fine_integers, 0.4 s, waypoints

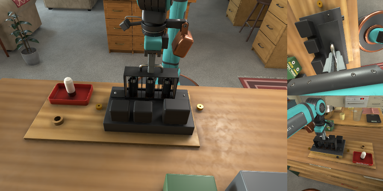R 596 -42 191, 0 0 -100, -98 -17 0, 9. Base. Camera 1117 36 547, -72 -14 -68, -21 98 2
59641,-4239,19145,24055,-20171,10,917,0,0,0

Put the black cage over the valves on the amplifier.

59649,-4300,17996,24055,-20169,2,0,-1,-1,-1
